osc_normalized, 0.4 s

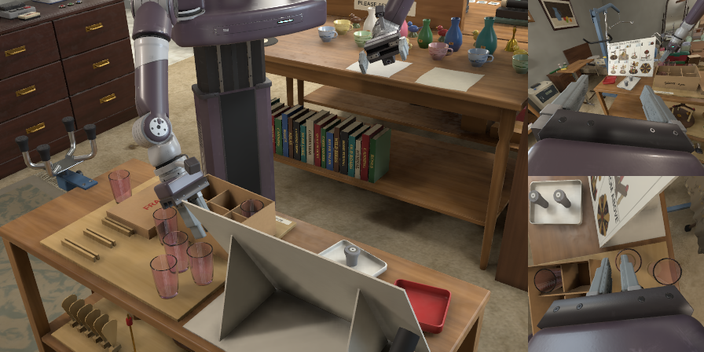R 617 -320 124, 43 26 -87, 51 -86 -1, 20. L 349 252 303, 83 -56 -7, -54 -76 -37, 94. Base. Camera 1592 -537 796, -82 30 -49, 37 93 -5

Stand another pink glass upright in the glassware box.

[0.027, 0.019, -0.157, 0.000, -0.012, 0.000, 0.58, 0.000, 0.000, 0.000, 0.000, 0.000, 0.000, -1.00, 0.000, 0.000, 0.000]
